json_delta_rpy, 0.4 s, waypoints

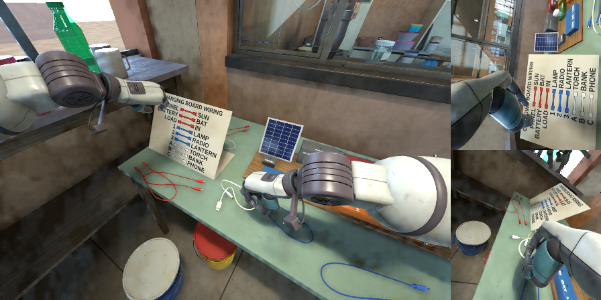R 510 -45 107, 0 0 -100, 63 78 0, 0, tips 24 48 134, 28 65 136, 9 56 79. L 726 329 306, 66 29 -69, -51 85 -13, 11, tips 21 -36 153, 23 -80 155, 9 -54 93. Base. Camera 233 11 574, 75 10 -66, 14 -99 0

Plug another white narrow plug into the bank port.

{"right": {"position": {"x": -32.6, "y": -41.4, "z": -59.6}, "rotation": {"roll": -0.1, "pitch": 0.1, "yaw": 0.0}, "thumb": {"thumb_x": 0.8, "thumb_y": 5.8, "thumb_z": -2.5}, "index": {"index_x": 0.9, "index_y": -4.8, "index_z": -2.5}, "middle": {"middle_x": 0.0, "middle_y": 0.0, "middle_z": -0.1}}, "left": {"position": {"x": 0.0, "y": 0.1, "z": -0.2}, "rotation": {"roll": 0.1, "pitch": 0.0, "yaw": 0.1}, "thumb": {"thumb_x": -0.1, "thumb_y": -0.1, "thumb_z": 0.0}, "index": {"index_x": 0.0, "index_y": 0.1, "index_z": 0.0}, "middle": {"middle_x": 0.0, "middle_y": 0.0, "middle_z": 0.1}}, "base": {"forward": 0.1, "left": 0.0, "turn_left": 0.0}}
